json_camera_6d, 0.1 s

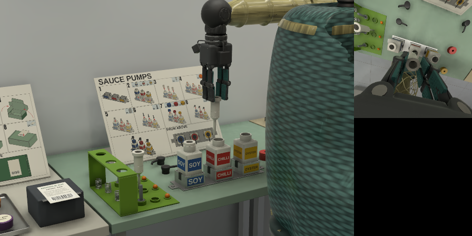R 112 -72 1711, 0 96 28, 87 -14 47, 32. Camera 660, -1 -96 -27
{"arm": {"position": [0.112, -0.072, 1.711], "rotation": [-0.493, -0.241, 0.836, 0.870, -0.141, 0.472], "gripper": 0.032}}

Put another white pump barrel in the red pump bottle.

{"arm": {"position": [0.121, -0.060, 1.718], "rotation": [-0.492, -0.238, 0.837, 0.870, -0.146, 0.470], "gripper": 0.022}}
